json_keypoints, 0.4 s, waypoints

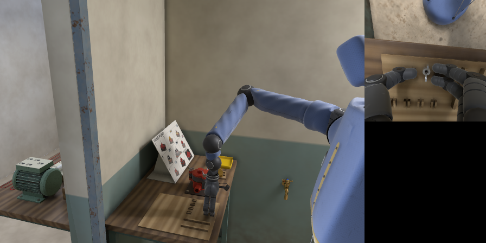R 610 -167 17, 0 5 -100, -13 99 4, 31, tips 0 -29 159, 15 24 160, -15 24 160. Base. Camera 295 1045 882, 35 -89 -30, -93 -37 1
{"arm": {"points": [609.8, -172.3, 136.9, 613.0, -192.0, 15.9, 606.6, -141.8, 18.1], "thumb": [0.0, -29.0, 159.3], "index": [15.2, 24.3, 160.3], "middle": [-15.2, 24.1, 160.1]}, "base": [0.0, 0.0, 0.000]}

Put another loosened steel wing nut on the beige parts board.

{"arm": {"points": [665.3, -236.8, 228.3, 668.3, -255.1, 107.3, 662.2, -207.4, 109.5], "thumb": [0.0, -25.8, 158.3], "middle": [-15.2, 23.4, 160.0]}}
